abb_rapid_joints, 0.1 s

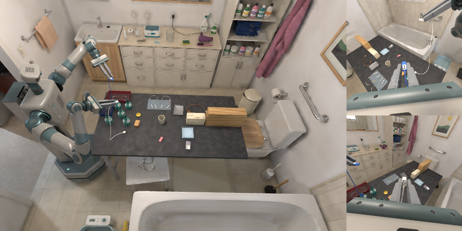R joints 83 33 -23 113 -108 99 26, 641 -163 569, 70 53 -48, 60 -80 0, 17. L joints 121 51 -78 116 -76 68 26, 569 129 536, 51 -55 -66, -73 -68 0, 17. Torso joints 696. Base. Camera 971 -1026 1592, 6 59 -81, 100 -5 4
T_ROB_R: MoveAbsJ [83.3,33.2,-23.3,113.4,-108.2,98.7,26.1], vmax, fine, tool0;
T_ROB_R: g_MoveTo 17.2;
T_ROB_L: MoveAbsJ [120.5,51.3,-77.9,115.5,-76.2,68.2,26.4], vmax, fine, tool0;
T_ROB_L: g_MoveTo 17.2;
Set_torso [695.8];
Set_base [0.0,0.0,0.0];

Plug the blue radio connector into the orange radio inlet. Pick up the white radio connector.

T_ROB_R: MoveAbsJ [92.9,33.1,-26.7,108.4,-106.1,99.0,28.7], vmax, fine, tool0;
T_ROB_R: g_MoveTo 0.0;
T_ROB_L: MoveAbsJ [122.1,56.1,-79.1,115.2,-79.0,71.7,29.4], vmax, fine, tool0;
T_ROB_L: g_MoveTo 0.0;
Set_torso [693.8];
Set_base [0.0,0.1,0.0];
